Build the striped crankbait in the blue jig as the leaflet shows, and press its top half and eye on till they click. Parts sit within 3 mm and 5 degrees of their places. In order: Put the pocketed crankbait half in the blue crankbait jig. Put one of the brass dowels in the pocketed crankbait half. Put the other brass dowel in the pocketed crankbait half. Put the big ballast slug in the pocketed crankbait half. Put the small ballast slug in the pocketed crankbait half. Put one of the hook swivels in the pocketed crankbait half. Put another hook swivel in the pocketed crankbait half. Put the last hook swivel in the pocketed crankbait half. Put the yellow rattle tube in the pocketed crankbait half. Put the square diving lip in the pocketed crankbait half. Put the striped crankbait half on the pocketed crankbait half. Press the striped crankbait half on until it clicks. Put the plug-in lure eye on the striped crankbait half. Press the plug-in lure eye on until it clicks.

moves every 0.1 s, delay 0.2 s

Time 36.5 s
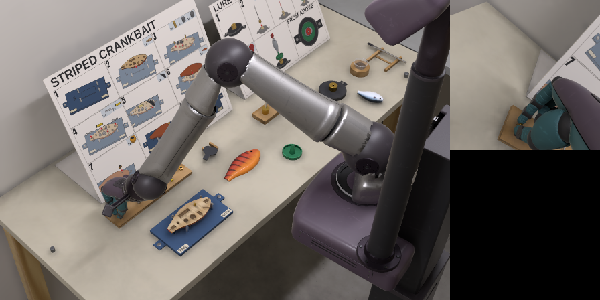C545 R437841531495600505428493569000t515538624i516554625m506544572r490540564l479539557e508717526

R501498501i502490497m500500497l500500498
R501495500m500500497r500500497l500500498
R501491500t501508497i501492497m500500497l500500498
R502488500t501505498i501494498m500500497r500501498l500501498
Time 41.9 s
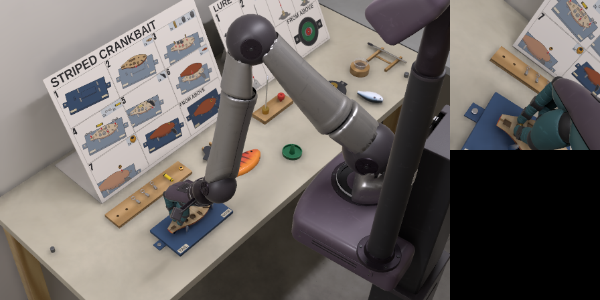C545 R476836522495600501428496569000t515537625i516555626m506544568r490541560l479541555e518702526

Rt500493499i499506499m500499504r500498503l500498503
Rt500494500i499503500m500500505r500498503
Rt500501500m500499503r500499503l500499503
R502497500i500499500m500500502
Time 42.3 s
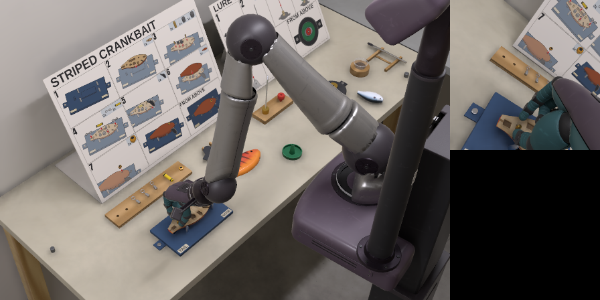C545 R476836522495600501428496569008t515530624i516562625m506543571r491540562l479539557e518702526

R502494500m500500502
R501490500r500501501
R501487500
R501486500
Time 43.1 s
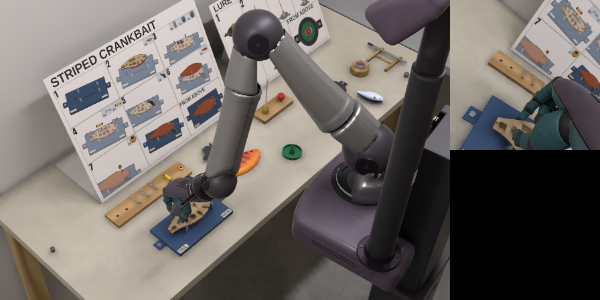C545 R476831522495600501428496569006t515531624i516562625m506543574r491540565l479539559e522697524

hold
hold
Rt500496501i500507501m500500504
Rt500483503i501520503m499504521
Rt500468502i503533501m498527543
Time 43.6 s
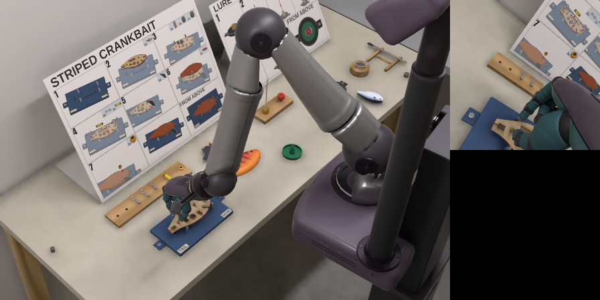C545 R476830522495600501428496569007t515531624i516563626m506543575r491540565l479539559e522697524

Rt500463498i506534497m497548544
Rt500473496i506524496m501556526
Ri505512497m502535506
Rm502518500
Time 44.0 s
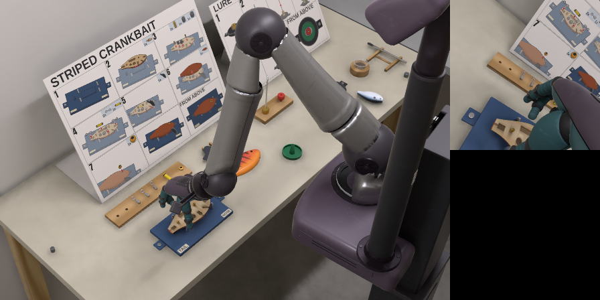C545 R476830522495600501428496569087t515493625i521602625m504588625r491540565l479539559e522697524

Rm501507500
R503498501t500505501i501495500m501492500
R508494506t500511501i501489500m500488500
R516490513500501499500t500515501m500488500
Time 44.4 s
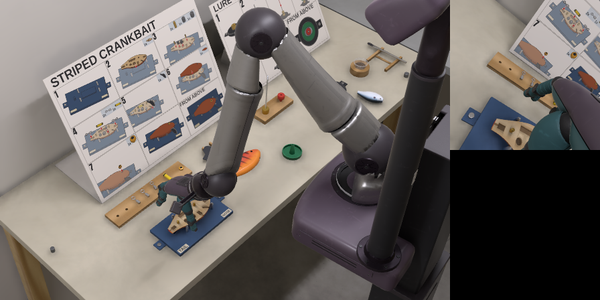C545 R476830522495600501428496569093t515491624i524599627m506600625r491540565l479539559e522697524

R531490526500502499500t500512500m500488500
R545493539500504499500t500512500i500492499m500488500e524487523
R558496550500505500500t500513500i500488500m500488500
R565497557500506500500t500512500i500488500m500488500
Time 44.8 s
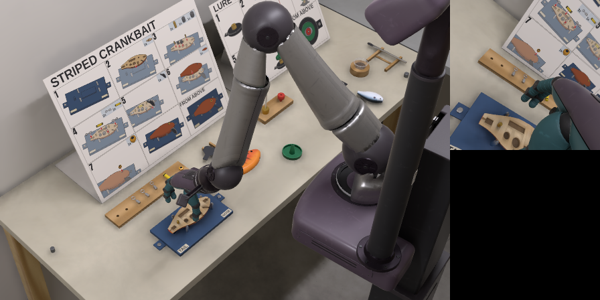C545 R483828528495600501429496571067t515506624i524590625m506586625r491540565l479539559e528693527

R570498559499506500500t500511500i500488500m500488500
R571499559499506499500t500509500i500488500m500488500
R572500560499505499500t500509500i500489500m500495500
R572500560500505499500t500503500i500495500m500496500
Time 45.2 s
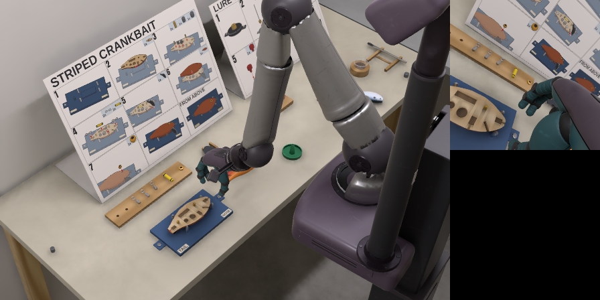C545 R504827547496600501434496575037t515520625i524573625m506571625r491540565l479539559e538690540

R572500560500506499500t500503500i500497500
R572500559500506499500t500502499i499498499e562498538
R572500560500506500500t501507499i499496499m500496499r499500498l500500498e567498533
R573500560500506500500t500502500i500499500m500499500r499500501l501500500e570499526
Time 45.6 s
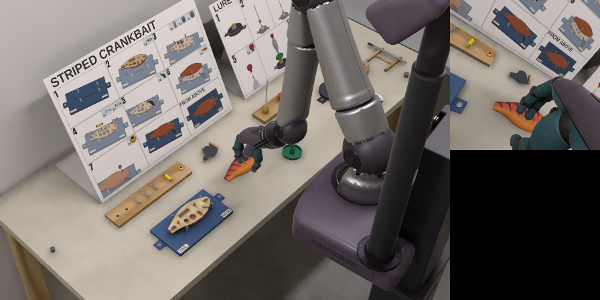C545 R526827567497600501439497579027t515525624i524567625m506567625r491540565l479539559e554689553

R573500560500506499500t500504499i500498500m500498499r500500499l500500499e569499518
R573500560500506499500t500498501i500502501m500502501r500500502l500500501e568501512
R573499560500505499500m500502500r500500501e566503507
R573499561500505499500e565505504
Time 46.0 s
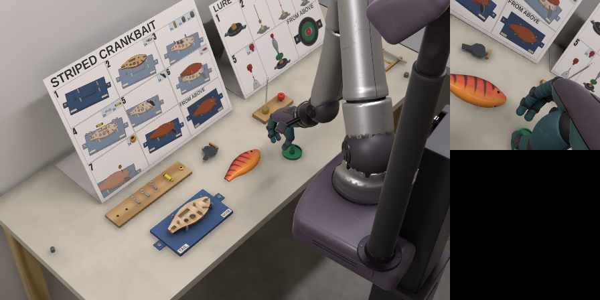C545 R548827586497600501444498583021t515529624i523565625m506565625r490540565l479539559e576689560

R573499561500506499500e565508502
R572499561500506499500
R572500560500506499500
R572500560500506499500
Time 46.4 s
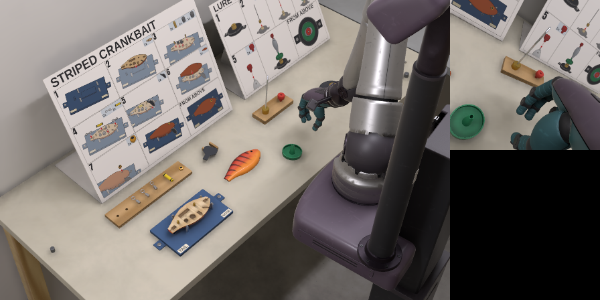C545 R573827608497600500449499586025t515527625i523567626m506567625r490540566l478539559e597692562

R570499558500506499500e561524495
R567498555501506499500e535520502
R566498555501505499500
R566499556500505499500
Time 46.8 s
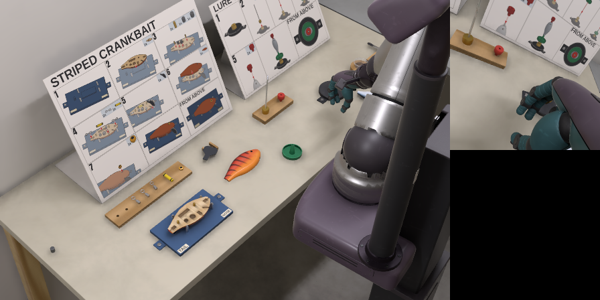C545 R592828624498600500454499589025t515527625i523567626m506567625r490540566l478539559e616698561

R567499558500505499500
R569500558499506499500e491529531
R569499559500506499500e496535531
R570500559500506499500e501542531
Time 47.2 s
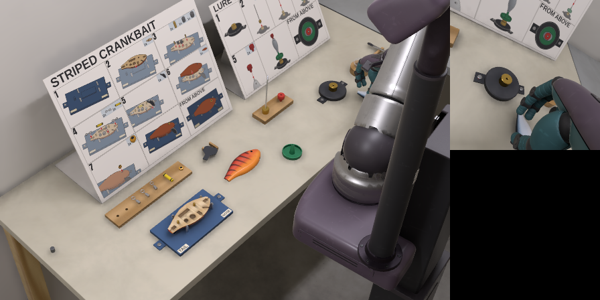C545 R613828643498600500459499591025t515527625i523567626m506567625r490540566l478539559e613705569

R567501557500506498500e505548530
R563504554500505498500e509554528
R553507546500504499500
R542511536500504499500
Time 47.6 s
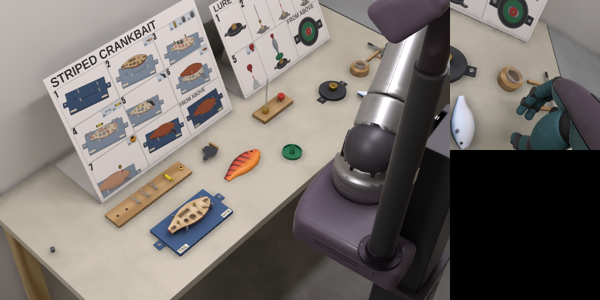C545 R635828662499600499465500594025t515527625i523567626m506567625r490540566l478539559e614719579

R528513525
R517513515
R509512507
R504510503501501500500
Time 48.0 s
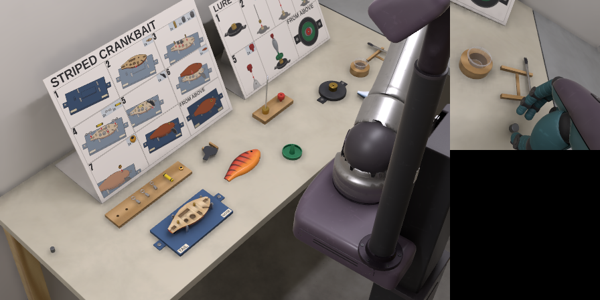C545 R646832671500600499468501595025t515527625i523567626m506567625r490540566l478539559e617734584

R502507501
hold
hold
hold
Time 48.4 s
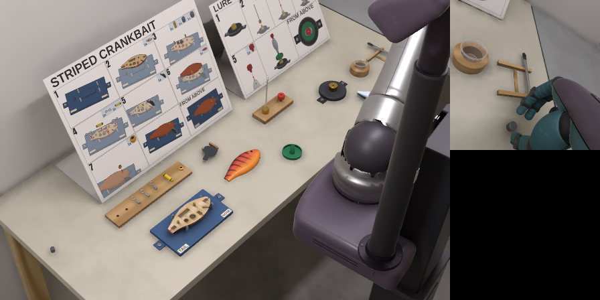C545 R647835672500600499469501595025t515527625i523567626m506567625r490540566l478539559e617737585

hold
hold
R499499498
R498500497
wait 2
R499499499
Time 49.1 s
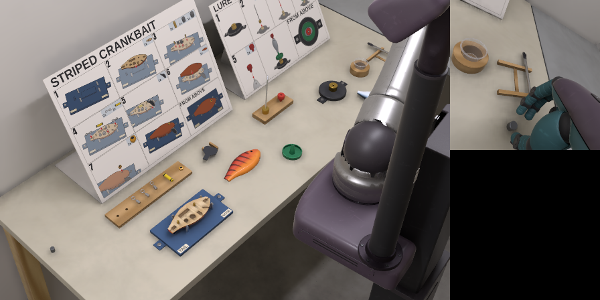C545 R647835672500600499469500595025t515527625i523567626m506567625r490540566l478539559e617737585

hold
hold
R500506501
R500512503501500499500
R500517503
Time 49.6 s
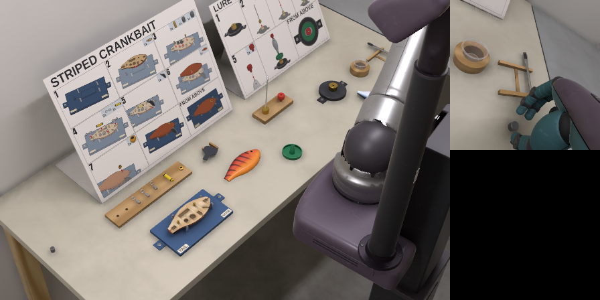C545 R647836672500600500469500595025t515527625i523567626m506567625r490540566l478539559e617737585

R500517501
R500514500
R500509499
R500506499
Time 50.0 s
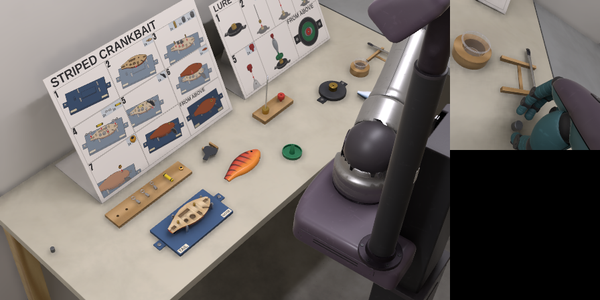C545 R647841673501600500469500595025t515527625i523567626m506567625r490540566l478539559e618741586

hold
hold
hold
hold
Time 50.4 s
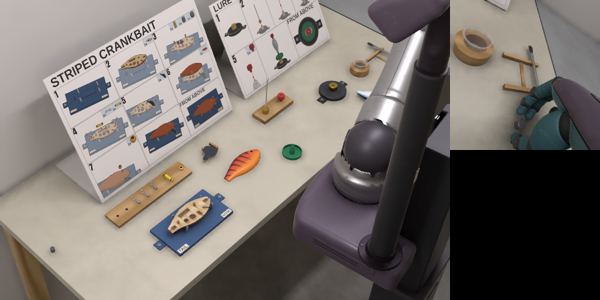C545 R647843673501600500469500595025t515527625i523567626m506567625r490540566l478539559e618743586

Rt500507500i500494500m500496501
hold
Rt500507499i500493499m500495500
Rt500506499i500493499m500494499
Rt500505500m500494500
Rt500499500i500496500m500495500
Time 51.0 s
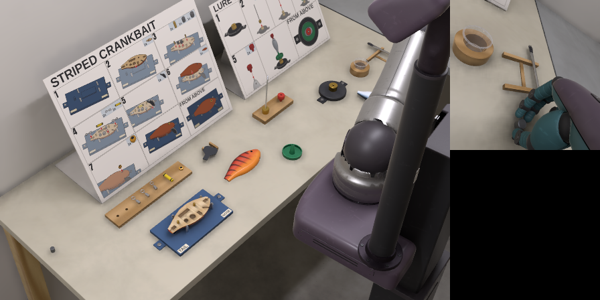C545 R647843673501600500469500595012t515534624i523560625m506562626r490540566l478539559e618743586

Rt500502499i500500499m500499499
Rt500506497i500499499m500499498r500500497l501500498
hold
Rt500507499i499498500m500497499r500500497l501500497
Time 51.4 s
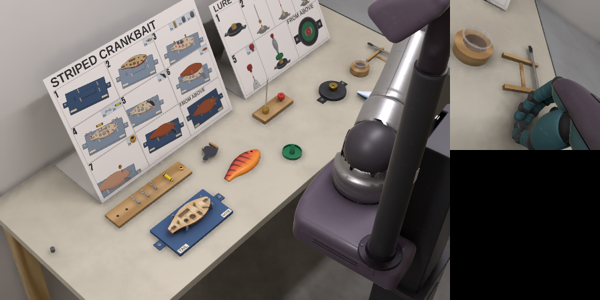C545 R647843673501600500469500595009t515534624i524557625m506559626r490540566l478539559e618743586

Rt501505499i499497500m500496499r500500497
Rl500500498
Rr500501497l500501498
hold
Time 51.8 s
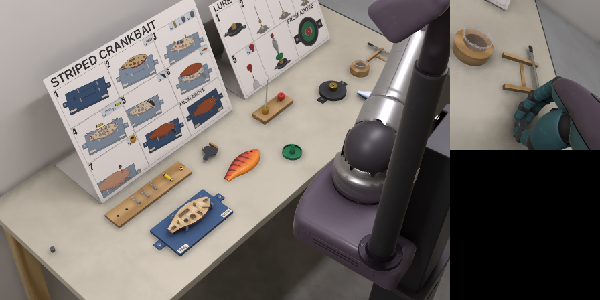C545 R647843673501600500469500595008t515536624i523557626m507560625r490540562l479539556e618743586

hold
R499495499
R499490499
R498481497e500485497
